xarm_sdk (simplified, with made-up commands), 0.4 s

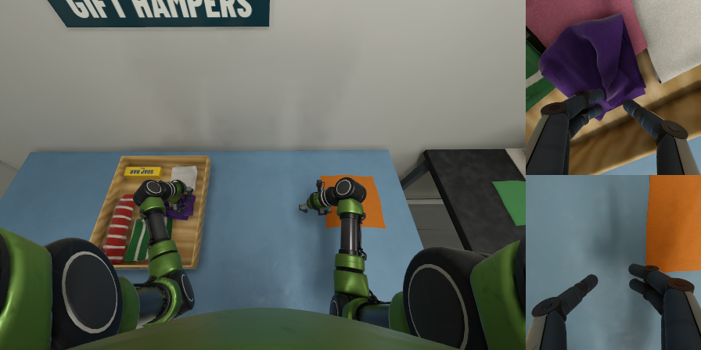R 415 -205 101, 9 -1 -100, 0 -100 1, 42, tips 0 -30 146, 12 29 146, -12 29 146. L 471 340 54, 2 -2 -100, 82 -57 3, 26, tips 0 22 145, 12 -21 147, -12 -22 146. Base. Head 0 60. Camera 99 0 950, 49 0 -87, 0 -100 0
right.set_servo_cartesian([415.4, -205.1, 101.3, 179.6, -5.2, 0.2])
right.set_gripper_position(282)
right.move_thumb(0.0, -30.0, 145.6)
right.move_index(11.5, 28.9, 146.5)
right.move_middle(-11.5, 29.0, 146.5)
left.set_servo_cartesian([471.5, 340.0, 53.9, 178.5, 0.4, 55.4])
left.set_gripper_position(177)
left.move_thumb(0.0, 22.1, 145.4)
left.move_index(11.5, -20.9, 146.5)
left.move_middle(-11.5, -21.5, 146.4)
base.move(0.0, 0.0, 0.0)
head.move(0.0, 60.3)

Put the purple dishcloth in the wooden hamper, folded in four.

right.set_servo_cartesian([415.4, -204.9, 101.4, 179.7, -5.2, 0.2])
right.set_gripper_position(284)
right.move_thumb(0.0, -29.5, 145.5)
right.move_index(11.5, 28.4, 146.4)
right.move_middle(-11.5, 28.8, 146.5)
left.set_servo_cartesian([471.3, 340.2, 34.7, 178.5, 0.3, 55.3])
left.set_gripper_position(178)
left.move_thumb(0.0, 22.5, 145.5)
left.move_index(11.5, -20.8, 146.6)
left.move_middle(-11.5, -21.8, 146.5)
base.move(-0.1, -0.1, 0.0)
head.move(-0.1, 60.2)
